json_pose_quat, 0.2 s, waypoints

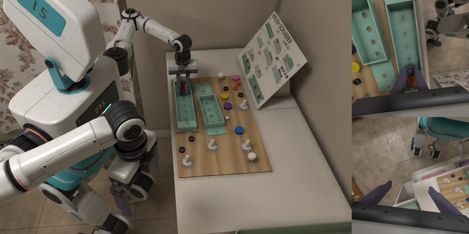R 400 -184 284, 0 0 -100, 0 100 0, 128. L 235 454 38, 0 0 -100, -88 -48 0, 26. Base. Camera 641 -458 926, -30 61 -73, 91 42 -2
{"right": {"position": [0.400, -0.184, 0.284], "rotation": [0.000, -0.001, -1.000, -0.001], "gripper": 0.128}, "left": {"position": [0.235, 0.454, 0.038], "rotation": [0.001, -0.859, 0.512, -0.001], "gripper": 0.026}, "base": [0.000, 0.000, 0.000]}

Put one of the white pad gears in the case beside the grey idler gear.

{"left": {"position": [0.236, 0.454, 0.062], "rotation": [0.001, -0.859, 0.512, 0.000]}}
